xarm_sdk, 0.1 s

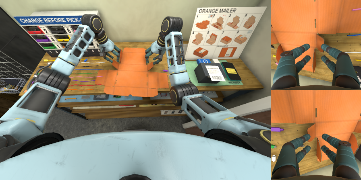R 573 -115 925, 11 24 -96, 7 97 25, 29, tips 18 -22 131, 19 23 131, -19 23 131, -19 -23 131. L 592 126 925, 6 -26 -96, 11 96 -25, 28, tips 18 21 130, 19 -23 131, -19 -23 131, -19 23 131. Base. Camera 118 -1 1353, 48 -1 -88, -2 -100 0
right.set_servo_cartesian([573.3, -115.1, 925.0, 165.5, 5.0, 174.7])
right.set_gripper_position(219)
right.move_thumb(18.4, -21.6, 131.0)
right.move_index(18.6, 23.3, 130.9)
right.move_middle(-18.6, 22.9, 130.8)
right.move_ring(-18.6, -22.9, 130.8)
left.set_servo_cartesian([591.9, 125.6, 925.0, -165.6, 4.9, 174.5])
left.set_gripper_position(213)
left.move_thumb(18.5, 20.8, 130.5)
left.move_index(18.6, -23.4, 131.0)
left.move_middle(-18.6, -22.9, 130.9)
left.move_ring(-18.6, 23.3, 131.1)
base.move(0.0, 0.0, 0.0)

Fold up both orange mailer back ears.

right.set_servo_cartesian([573.8, -112.8, 921.1, 165.0, 5.1, 174.5])
right.set_gripper_position(215)
right.move_thumb(19.4, -21.4, 131.3)
right.move_index(18.6, 23.5, 131.0)
right.move_middle(-18.6, 22.9, 130.7)
right.move_ring(-18.6, -22.9, 130.7)
left.set_servo_cartesian([591.9, 123.7, 920.9, -165.0, 4.9, 174.8])
left.set_gripper_position(208)
left.move_thumb(18.7, 20.5, 131.1)
left.move_index(18.6, -22.7, 131.7)
left.move_middle(-18.6, -22.6, 130.5)
left.move_ring(-18.6, 22.5, 131.7)
base.move(-0.1, -0.1, 0.0)
